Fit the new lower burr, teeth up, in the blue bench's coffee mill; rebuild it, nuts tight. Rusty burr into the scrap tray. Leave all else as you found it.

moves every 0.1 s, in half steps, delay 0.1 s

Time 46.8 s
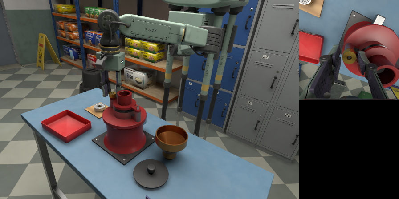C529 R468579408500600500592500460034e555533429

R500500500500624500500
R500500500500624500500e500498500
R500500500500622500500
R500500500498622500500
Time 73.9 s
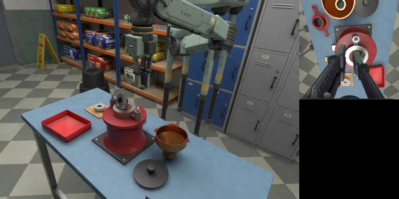C529 R495561392500600500430500429009e569529434

hold
R490504501502478496540
R478506504505456490540
R469508506505442484540
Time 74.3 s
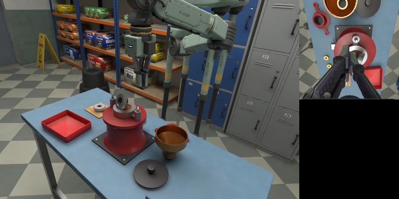C529 R494561392502600501438502422002e568528434

R469510506505436482540
R469510506503434482540
R470510504501434482540
R469510506498436480540
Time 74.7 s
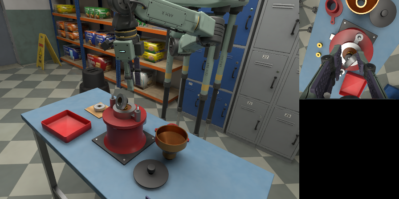C529 R487563393513599508479511403035e557525432

R467510505498436478500
R467510505496438478500
R470510504494438479500e439490505
R471510506492442479500e441484509
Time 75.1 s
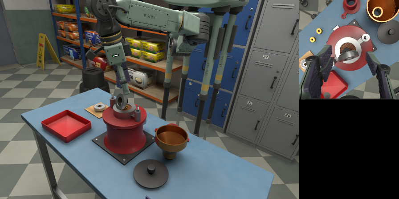C529 R481565394522597514521509403066e543524432

R476508504492450479500e445482514
R486504503495470488500e465488509
R496500500498490496500e490494505
hold
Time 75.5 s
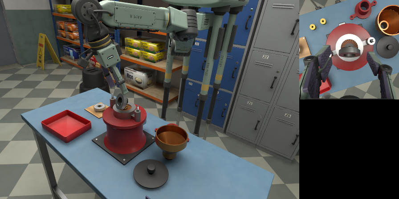C529 R476567395529594519554500416070e533521434

hold
R500522500
R502542500
R502556500
